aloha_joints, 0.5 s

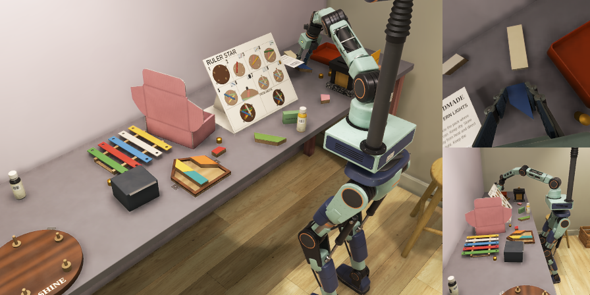R joints 28 68 -23 49 37 50 143, 663 -436 39, 34 -9 -93, -29 -96 -1, 45. Torso joints 402. Base. Camera -663 1407 1124, 59 -55 -59, -70 -72 -2
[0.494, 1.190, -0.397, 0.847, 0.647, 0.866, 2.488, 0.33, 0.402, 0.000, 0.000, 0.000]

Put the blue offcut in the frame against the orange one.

[0.483, 1.118, -0.406, 0.877, 0.633, 0.909, 2.486, 0.26, 0.402, 0.000, 0.000, 0.000]
